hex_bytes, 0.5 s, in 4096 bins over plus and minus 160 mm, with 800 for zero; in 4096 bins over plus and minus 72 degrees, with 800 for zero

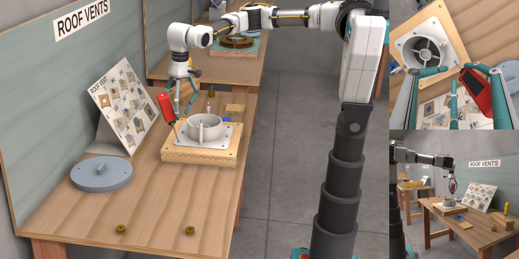R -54 671 1537, -2 100 2, -93 -1 -37, 44, tips 0 -24 199, 32 18 201, -21 12 199. Base. Camera 850, 0 43 90, 100 0 0

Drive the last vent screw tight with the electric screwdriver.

7FF800800800800800CA980080080075E73F7E4800800800800800800
